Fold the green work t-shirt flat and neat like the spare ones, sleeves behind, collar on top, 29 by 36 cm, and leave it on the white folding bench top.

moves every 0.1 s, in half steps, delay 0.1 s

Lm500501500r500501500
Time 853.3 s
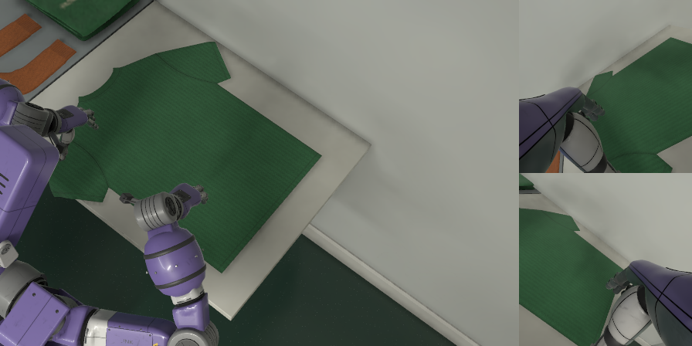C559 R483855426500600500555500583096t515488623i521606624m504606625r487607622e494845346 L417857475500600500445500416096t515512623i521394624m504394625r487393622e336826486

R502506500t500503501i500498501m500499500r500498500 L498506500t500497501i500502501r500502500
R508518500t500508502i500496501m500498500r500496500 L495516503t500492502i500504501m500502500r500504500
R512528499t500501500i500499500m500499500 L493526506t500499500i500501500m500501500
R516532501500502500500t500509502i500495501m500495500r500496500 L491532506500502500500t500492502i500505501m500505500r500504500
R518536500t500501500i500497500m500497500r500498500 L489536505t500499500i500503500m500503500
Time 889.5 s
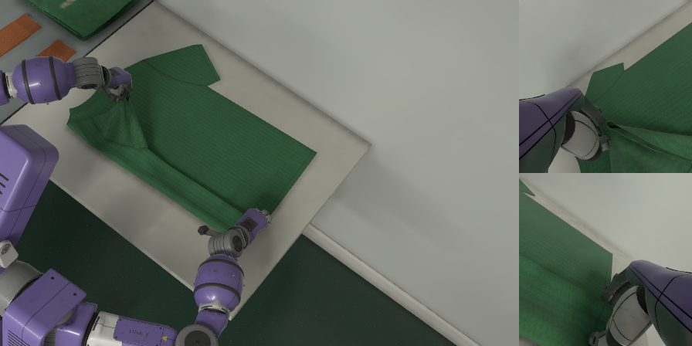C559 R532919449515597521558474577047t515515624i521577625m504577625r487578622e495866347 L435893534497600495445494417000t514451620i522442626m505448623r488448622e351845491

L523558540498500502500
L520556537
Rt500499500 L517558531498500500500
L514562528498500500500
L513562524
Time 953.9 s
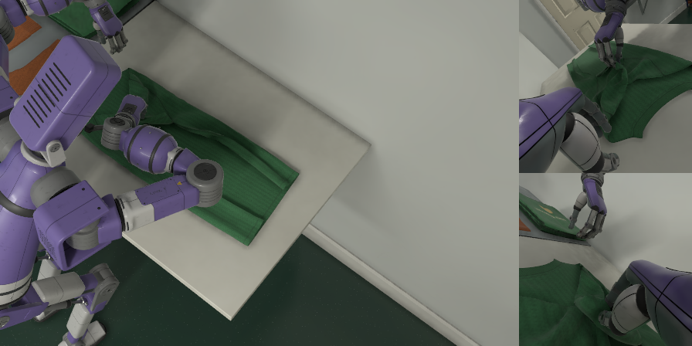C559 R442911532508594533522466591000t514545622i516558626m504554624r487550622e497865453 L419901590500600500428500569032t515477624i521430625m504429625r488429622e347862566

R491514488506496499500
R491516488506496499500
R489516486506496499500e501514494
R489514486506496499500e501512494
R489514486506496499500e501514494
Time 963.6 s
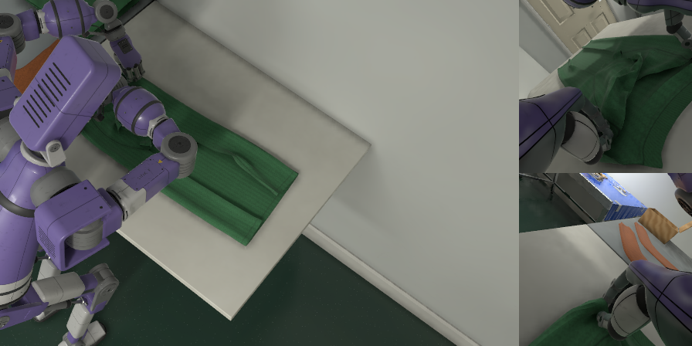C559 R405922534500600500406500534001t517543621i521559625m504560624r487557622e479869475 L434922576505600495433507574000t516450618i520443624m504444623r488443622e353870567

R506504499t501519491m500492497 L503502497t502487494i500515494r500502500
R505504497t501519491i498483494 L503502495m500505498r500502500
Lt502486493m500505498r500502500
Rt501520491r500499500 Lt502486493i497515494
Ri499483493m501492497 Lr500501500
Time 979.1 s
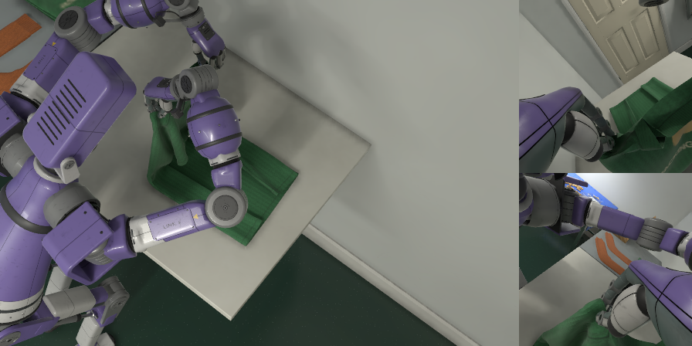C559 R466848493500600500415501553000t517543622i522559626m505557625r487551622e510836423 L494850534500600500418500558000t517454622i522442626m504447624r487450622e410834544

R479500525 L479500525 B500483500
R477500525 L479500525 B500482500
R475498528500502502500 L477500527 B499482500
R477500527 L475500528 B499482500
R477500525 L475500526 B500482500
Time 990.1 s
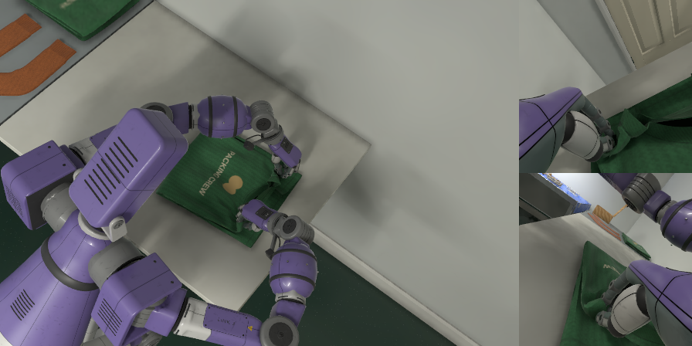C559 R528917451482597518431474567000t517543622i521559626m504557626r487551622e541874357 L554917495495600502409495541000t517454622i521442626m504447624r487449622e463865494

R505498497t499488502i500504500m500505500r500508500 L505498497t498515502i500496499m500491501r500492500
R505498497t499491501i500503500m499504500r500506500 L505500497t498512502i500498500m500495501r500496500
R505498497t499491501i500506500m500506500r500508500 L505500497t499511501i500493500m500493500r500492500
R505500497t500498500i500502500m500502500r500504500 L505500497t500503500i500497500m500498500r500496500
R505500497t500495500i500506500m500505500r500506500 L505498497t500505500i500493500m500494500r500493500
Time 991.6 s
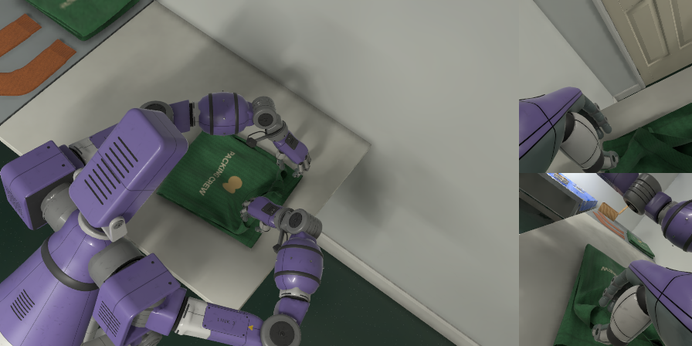C559 R532908448487598512427482566027t515526624i521568625m504568625r487568621e542869357 L559908492504600498410505542027t515474624i521432625m504432625r487432622e463863494

R509480494495498495500 L507480494496502493500
R506488499 L505490497
hold
hold
hold
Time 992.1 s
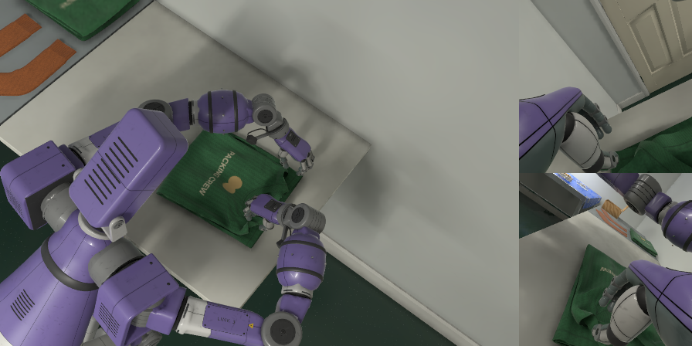C559 R534904447490599509426486566027t515526624i521568625m504568625r487568621e543867358 L561904491509599495410510543027t515474624i521432625m504432625r487432622e463862495

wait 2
Lt501500500
Lt515495500i501489501m500495502r500499500
Lt539477493i502464498m499472504r499488502
Lt549457477i504445486m500441495r498467501
Lt534444462i505442473m500430479r496441488
Lt501444457i503467480m501453479r497445480
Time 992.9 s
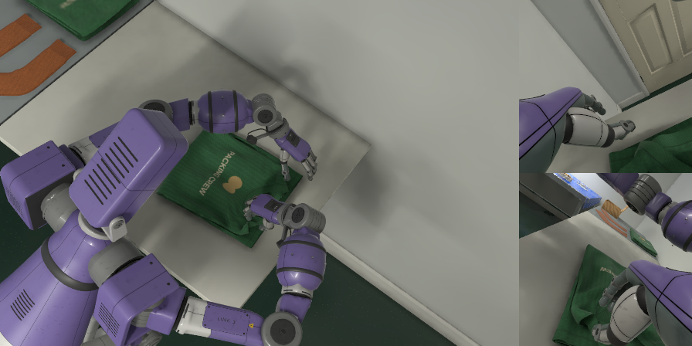C559 R534904447490599509426486566027t515526624i521568625m504568625r487568621e543867358 L560904491509599495410510543043t564443610i524384618m504385627r485406624e463862495

Lt489464471i501486488
Lt492485487i500496495m500491491r499487489
Lt493495498i501495494m500493493r500493493
Lt495498501r500494493
Rt515505500i501511501m500505502r500501501 Lt496498500
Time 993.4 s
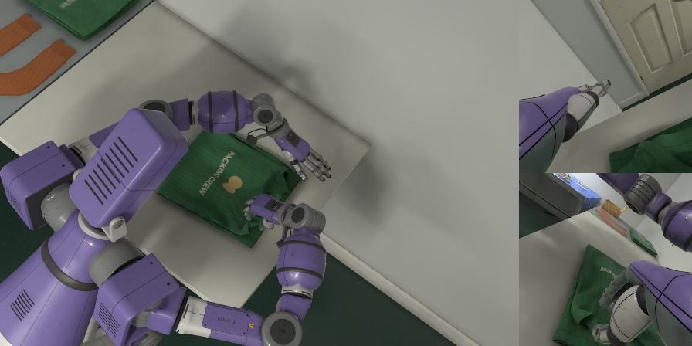C559 R534904447490599509426486566027t515526624i521568625m504568625r487568621e543867358 L561904491509599495410510543030t558397574i527358598m504347603r483358601e463862495

Rt540524492i502536498m500522504r499513503 Lt501500500
Rt549544477i504559485m500555498r497540499 Lm500500499
Rt533556462i504555475m500566484r497555489
Rt500556456i503533479m500551479r496558474 Lt498499500m500500499
Rt492534471i501513489m500525484r498536477
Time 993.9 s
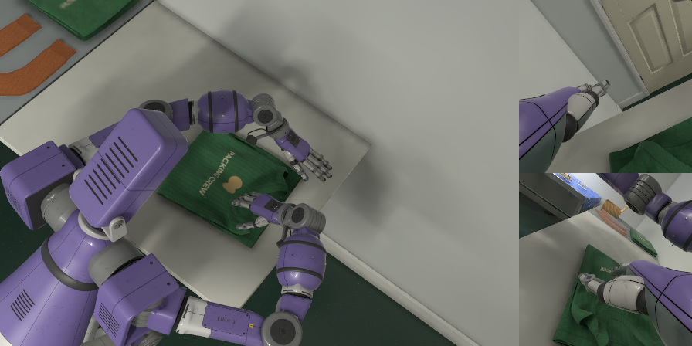C559 R534904447490599509426486566040t570578594i525632608m504633619r484619617e543867358 L560904491509599495410510543030t558397575i527357597m504347602r483355597e463862495

Rt488516488i501507492m500510491
Rt494505497m500508492r500503496 Lt501500500
Rt495503500r500499500 L498500500m500500501
R502506498t497501501r500503496 L485500505500502498500t499500500
R503514493500502500500t499500501i500501500 L472502512
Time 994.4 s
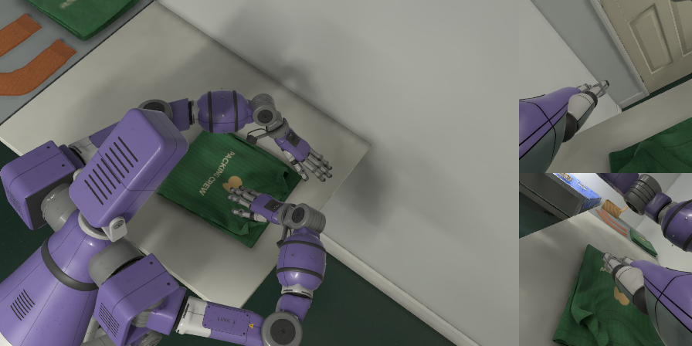C559 R534904447490599509426486566029t557604574i527643597m504653602r483640603e543867358 L560904491509599495411510543030t557397574i527357597m504346602r483355597e463862495

R505520493t501500500 L461506519498504498500
R504522491500502500500 L456508522497504497500
R506524490500502500500 L454512522497504497500
R506526490500504500500t499500500e497500488 L452514523497504497500
R506530490 L452520523497506497500
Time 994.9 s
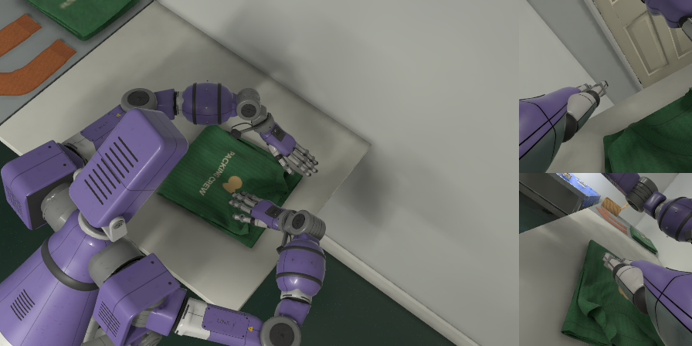C559 R535909445490599510427486567030t557604574i527644597m504654602r483642602e542869356 L550906496512599494412514546029t555396574i527357597m504347602r483355597e452865505

R506530490500502500500 L452524523497506495500
R504532491500502500500 L456526522497506495500
R506530490500504500500 L461528519497504497500
R506530490 L463536516495504497500
R504528491500504500500 L468540513495504495500
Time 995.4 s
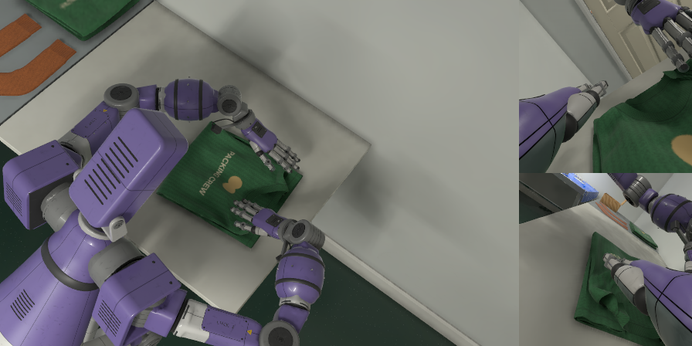C559 R537917442490599510430486569030t556604574i527644597m504654602r483642602e541870353 L539912501516598491415518549029t555396574i527357597m504347602r483355597e440871513

R503526493 L472544512497504495500
R503526493 L476542511497502497500
R503522495500502500500 L480538511497502497500
R503518495 L485534507497502497500
R507514492 L494526501
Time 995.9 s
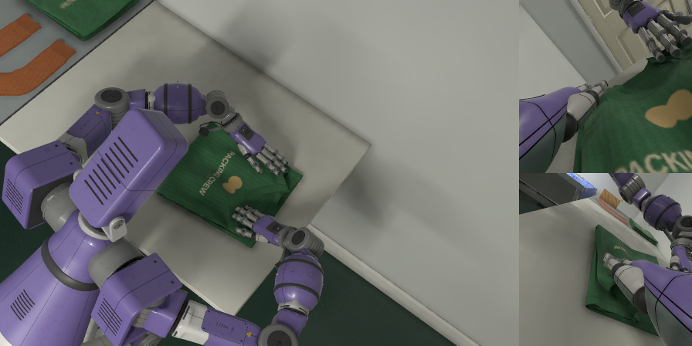C559 R538923441490599510431486571030t556604574i527644597m504654602r483642602e540873352 L532922504520597488417524551029t555396574i527357597m504347602r483355597e432879515

R512510487 L503518495
R515510482502500502500 L510512492
R518510480 L513514493500500498500
R520514479502500502500 L513516493
R519512482502500502500 L512518491
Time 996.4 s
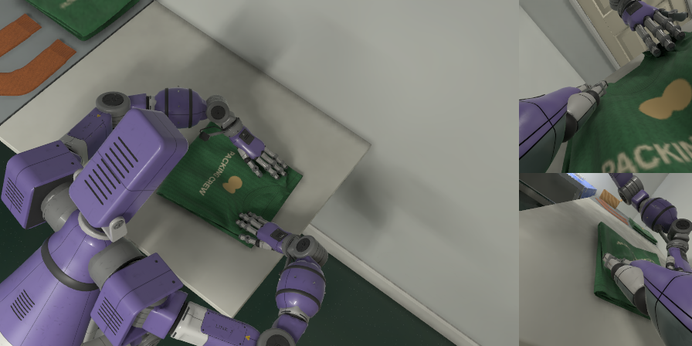C559 R541926437489599511431484571030t556604574i527644597m504654602r483642601e539874350 L534927503521597487418525551029t555396574i527357597m504347602r483355597e432882514

R518514480503500503500 L512518491500500498500
R516514480 L513518493
R515516482502500502500 L513516493498500498500
R513516485502500502500 L511516494
R512514487 L509516494
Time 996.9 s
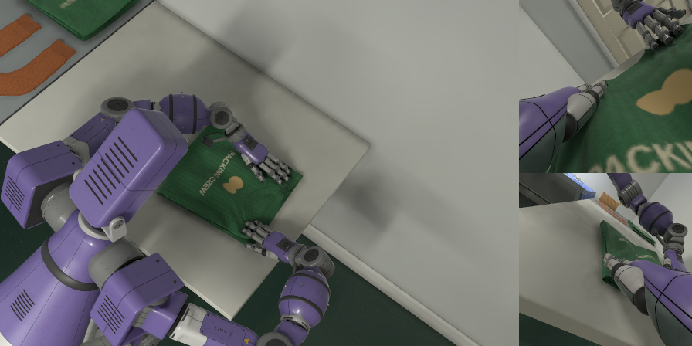C559 R545930432487598514431481570030t556604574i527644597m504654602r483642601e538875347 L537931501522596486418527551029t555396574i527357597m504347602r483355597e436884511

R508510490500500502500r499503496 L507514494500500498500
R507510492500500502500r500500499e500496500 L507512494
R505510495r500500499 L505510497i499500501
R503508497r500500498
R502506498500500500500i500499500m501499501r499501497 Li499501502
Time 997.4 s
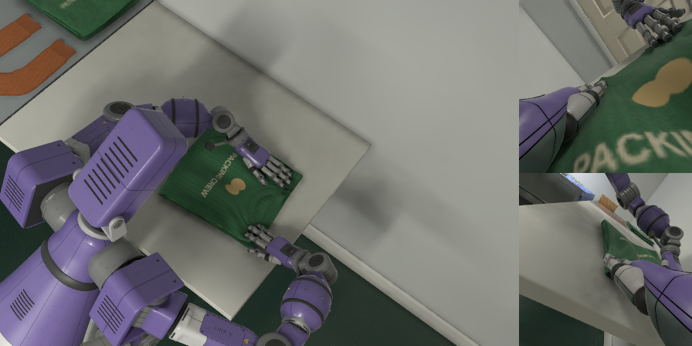C559 R547932431485598515432479570030t556604574i527644597m504654601r483643600e538875347 L539934499524596485418528551030t555396574i527355596m504346602r483355597e437886509

Rr499501497 Li500501500
Rr499501496
Rm501498501r500502494 Li500499499
Rr499504491 Li500499499
Ri500499501r500503494 Li500499498
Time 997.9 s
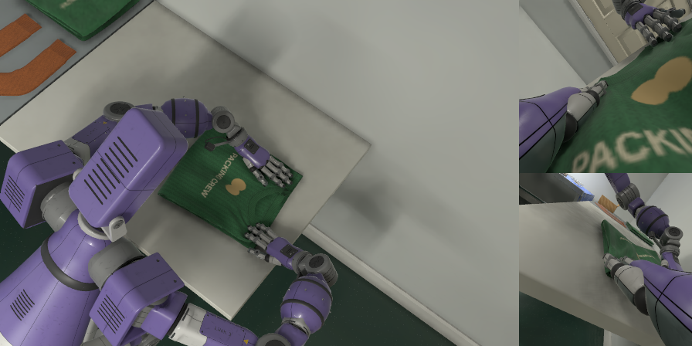C559 R547932430485598516432478570030t556604574i527644596m504654601r482645595e538875347 L539934499524596485418528551030t555396574i526356597m504346602r483355597e437886509

Rr500500502 Li500499498
R500502500i500499502m500498503 Li501499498
Rr500498505 Li501499497
Rr500498504 Li501499497m500501500
Rm500497503 Li501498495
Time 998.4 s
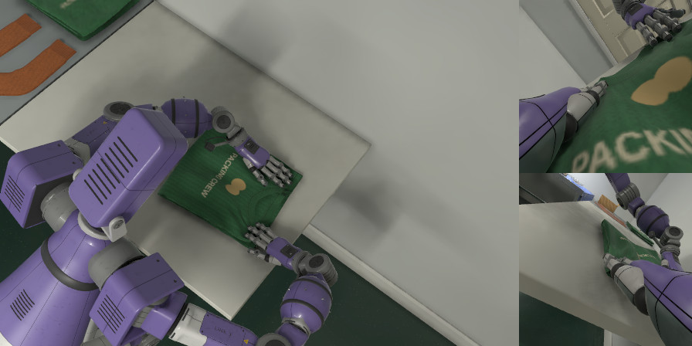C559 R547932430485598516432479570030t556604574i527644597m504654601r482646595e538875347 L539934499524596485418528551030t555396574i527356597m504346602r483355597e437886509

Rm500497503 Lt501500500i501497494
Li501496493
Rm500498503r501499501 Li501496492
Li501496491
Lt499499499i501496491
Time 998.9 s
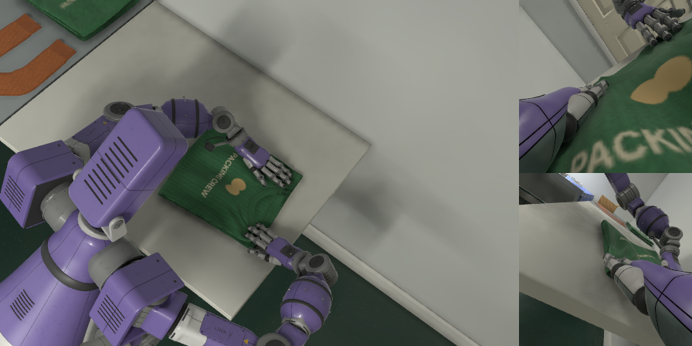C559 R547932430485598516432478570030t556604574i527643597m504654601r482645597e538875347 L539934499524596485418528551031t556396574i527353593m504347601r483355597e437886509

Rm500497503r500499501 Lt500500499i500500497
Li499502504
Lt499500500i499504508
Rm500498503 Lt500500501
Li499504506
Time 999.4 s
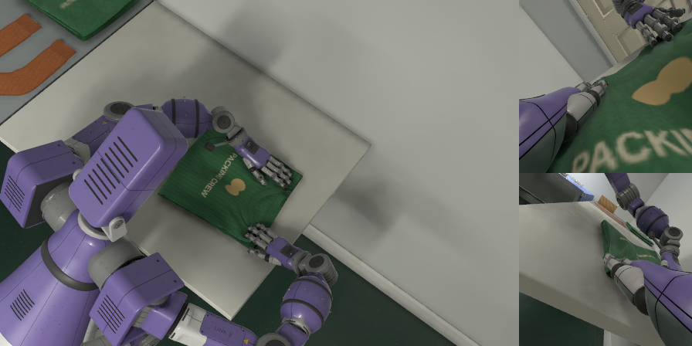C559 R547932430485598516432478570030t556604574i527643597m504653602r482645597e538875347 L539934499523596485418528551031t556396574i527353592m504347601r483355597e437886509

Li500504505
Rr501499501 Li500504505m501500501
Ri501499501 Lm500500501
hold
hold
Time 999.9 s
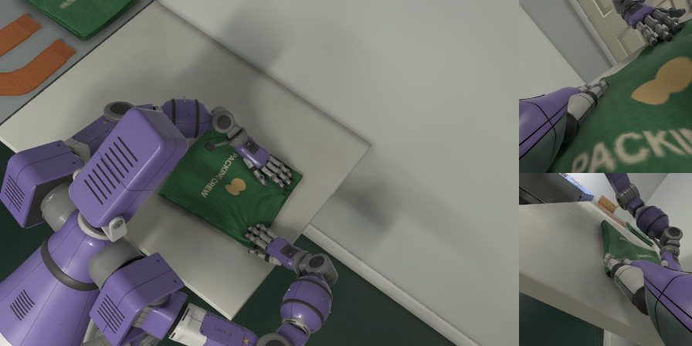C559 R547932430485598516432478570030t556604574i527643597m504653602r483645597e538875347 L539934499524596485418528551030t556396574i527357597m504346602r483355597e437886509

hold
Ri500499501r500499501
hold
Rm500497502
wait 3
Lm500501500
hold
R500484500m500498503 L500488500
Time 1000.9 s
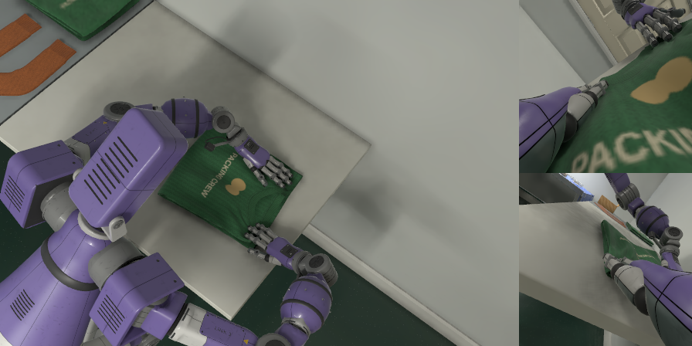C559 R547932430485598516432478570029t556604574i527643597m504653602r483645597e538875347 L539934499524596485418528551029t556396574i527357597m504347602r483355597e437886509

R498460500 L498472500
R493450506i500501500 L497460503i500501501
R486456511500500502500m500501499r500501499 L493458504m500499500
R468468521503498503500m500502498 L481462508500498500500i500499498
R450472533503496503500m500502498 L470464515500498498500
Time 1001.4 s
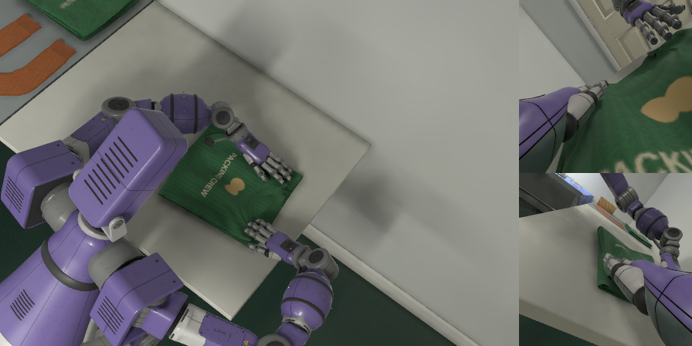C559 R545924431485598515432479570029t556604574i527644597m504651604r483644598e538873346 L538928500523596486418527551029t556396574i527358599m504347602r483355597e436883511

R432478544503496503500 L456470522498496498500
R425484549505496503500e505502515 L448476526498496498500
R423492550505496505500e507504523 L444484526
R427498549505496505500e508506527 L444492526498496498500
R432502545 L448500526
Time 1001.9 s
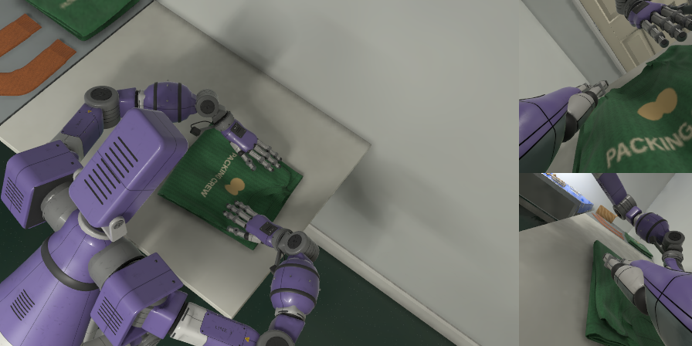C559 R531919441482597518430475567030t556604574i527644597m504653602r483645597e539873349 L528921504525596486417529548029t556396574i527357597m504346602r483355597e423880517

R436504543503498503500 L450502525500496498500
R439504540503496505500 L454502522
R445506537 L455506520498498500500
R450508533505498503500 L461506517498498500500
R457510528 L467506515
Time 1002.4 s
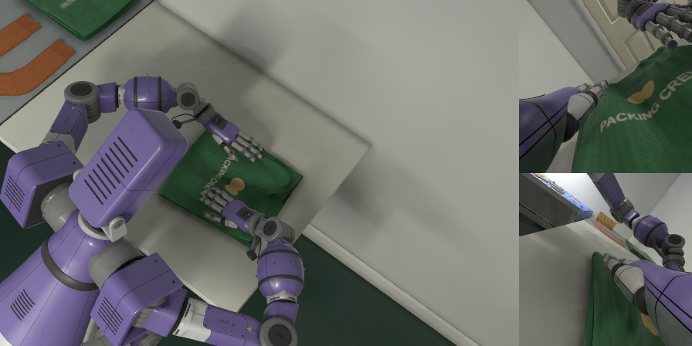C559 R513920453478596519430471565030t556604574i527644597m504653602r483645597e541876357 L514920511527595486416530546029t556396574i527357597m504346602r483355597e410881520

R473506518 L480504511
hold
hold
L500500500
R500502500 L500500500
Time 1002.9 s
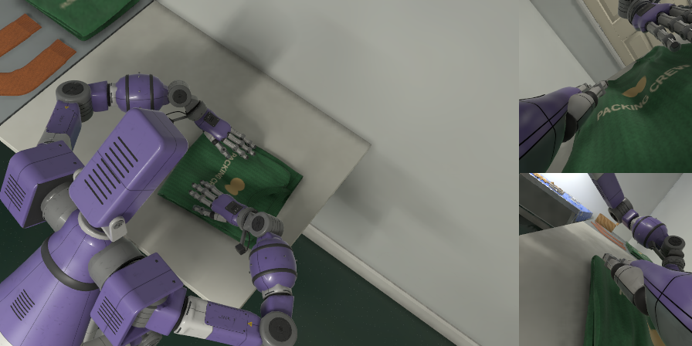C559 R506921457477595521430469564030t556604574i527644597m504653602r483645597e541878361 L510921513527595486416531545029t556396574i527357597m504346602r483355597e406881520

R498506500 L502504500500500498500
R498510502500498502500e501500504 L506510499
R499516504 L507518496498500498500
R499520506502498502500 L507522496498500498500
R497524507503498503500 L508524498499500496500
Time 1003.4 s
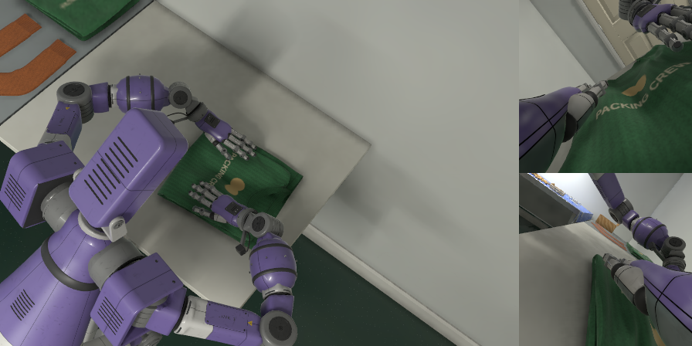C559 R506923457476595521429468563030t556604574i527644597m504653602r483645597e541879361 L511923513528595485416532545029t556396574i527357597m504346602r483355597e406882520

R497526507505498503500 L508526498499500496500
R497530507503498503500 L506530499499502496500
R497530505503498503500 L506530499497502497500
R498530502 L504530499497500497500
R498528502502498502500 L504528499499500496500
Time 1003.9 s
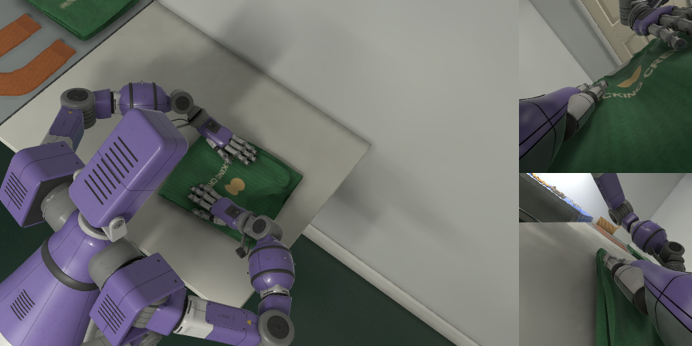C559 R505930459473594523429465561030t556604574i527644597m504653602r483645597e539884363 L512930512531594483418535545029t556396574i527357597m504346602r483355597e408887518

R498528500502498502500 L502528498
R500522500 L502524500500500498500
R502516500 L500516500i500500501
R500508502500500500500 L500508500500500500500m500501501
R500504500r500498502
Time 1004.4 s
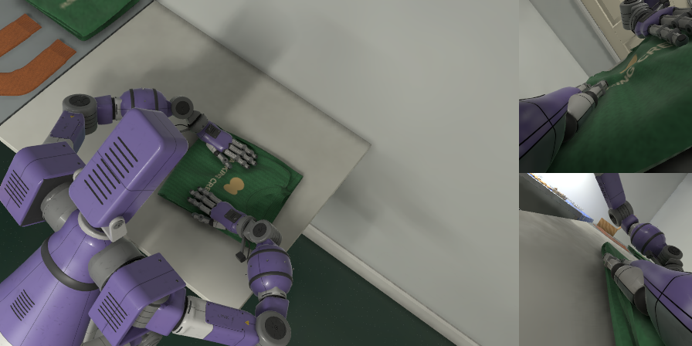C559 R505936459471593524429462560030t556604574i527644597m504654601r483646596e538888364 L513936512533593482419538545031t556396574i527355595m504346601r483355597e408890516

Ri500499500 Li500502503r499500501
Rm500498501r500498503 Lm500502502
Rm500498502 Li500503503
Rr499497504 Li500501501r500500499
Li500502502
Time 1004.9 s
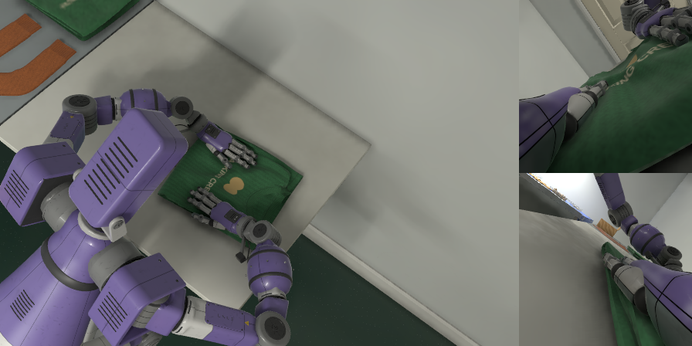C559 R505936459471592525429462559030t556604574i527644596m504654601r483646596e538888363 L513936512534592482419538544030t556396574i527356596m504346601r482354597e408891516

Li500503503r500499498
Ri499499501m501498502r500497503 Lr500499498
hold
Rr500497503
Lr499498496
Ri500500501 Lr499498495
Li500502503r499497494
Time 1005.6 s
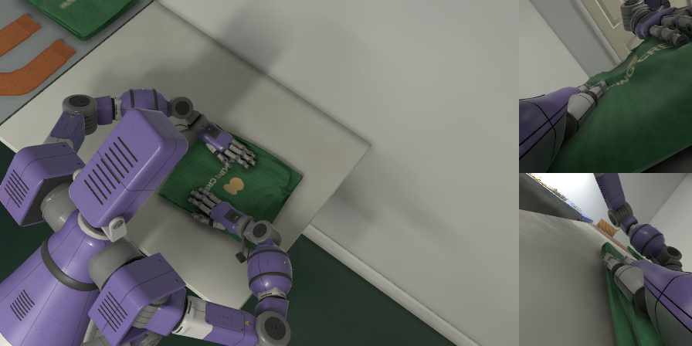C559 R505936459471592525429462559030t556604574i526643596m504653602r482645597e538888363 L513936512534592482419538544029t556396574i527356596m504347602r482356599e408891516

Lr500497493
Rm500499502 Lr501500500
Ri501499501 Lt499500500i500503503m499502502r501502504
Rr500497503 Lr500504507
Lr500501502
